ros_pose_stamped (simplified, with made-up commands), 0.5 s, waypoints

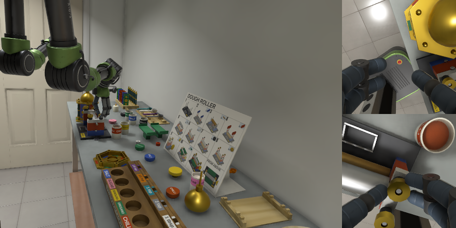R 386 122 118, 1 -1 -100, 20 -98 1, 19, tips 0 -21 144, 12 15 146, -12 16 146. L 333 410 202, 0 0 -100, 77 -64 0, 28, tips 0 23 145, 12 -22 147, -12 -22 146. Base. Camera -111 -924 456, 65 71 -26, 75 -65 10
right_pose: {position: {x: 0.3860, y: 0.1224, z: 0.1179}, orientation: {x: 0.995, y: 0.098, z: 0.004, w: 0.006}}
right_gripper: {position: 0.0194}
right_thumb: {thumb_x: 0.0000, thumb_y: -0.0208, thumb_z: 0.1436}
right_index: {index_x: 0.0115, index_y: 0.0152, index_z: 0.1460}
right_middle: {middle_x: -0.0115, middle_y: 0.0161, middle_z: 0.1462}
left_pose: {position: {x: 0.3333, y: 0.4100, z: 0.2024}, orientation: {x: 0.907, y: 0.422, z: 0.000, w: 0.002}}
left_gripper: {position: 0.0283}
left_thumb: {thumb_x: 0.0000, thumb_y: 0.0231, thumb_z: 0.1452}
left_index: {index_x: 0.0115, index_y: -0.0223, index_z: 0.1467}
left_middle: {middle_x: -0.0115, middle_y: -0.0223, middle_z: 0.1464}
base: {forward: 0.0000, left: 0.0000, turn_left: 0.000}

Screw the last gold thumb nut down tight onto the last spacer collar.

right_pose: {position: {x: 0.3858, y: 0.1237, z: 0.1183}, orientation: {x: 0.948, y: 0.318, z: 0.003, w: 0.001}}
right_gripper: {position: 0.0001}
right_thumb: {thumb_x: 0.0000, thumb_y: 0.0120, thumb_z: 0.1255}
right_index: {index_x: 0.0115, index_y: -0.0131, index_z: 0.1316}
right_middle: {middle_x: -0.0115, middle_y: -0.0124, middle_z: 0.1322}
left_pose: {position: {x: 0.3329, y: 0.4099, z: 0.2025}, orientation: {x: 0.907, y: 0.422, z: 0.000, w: 0.002}}
left_gripper: {position: 0.0288}
left_thumb: {thumb_x: 0.0000, thumb_y: 0.0231, thumb_z: 0.1453}
left_index: {index_x: 0.0115, index_y: -0.0226, index_z: 0.1468}
left_middle: {middle_x: -0.0115, middle_y: -0.0224, middle_z: 0.1464}
base: {forward: -0.0001, left: 0.0001, turn_left: 0.000}
